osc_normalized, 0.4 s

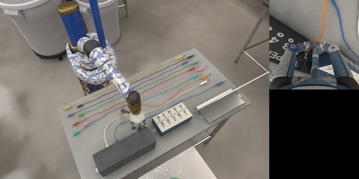R 680 74 938, 25 0 -97, -13 99 -3, 5, tips 0 -13 146, 6 7 144, -4 8 144. Base. Camera 1084 -131 2007, -51 24 -83, 47 88 -4

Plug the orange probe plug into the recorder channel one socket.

[0.022, 0.002, 0.004, 0.008, -0.018, 0.000, 0.61, 0.000, 0.001, -0.006, 0.002, 0.005, 0.006, 0.000, 0.000, 0.000, 0.000, 0.000, 0.000]
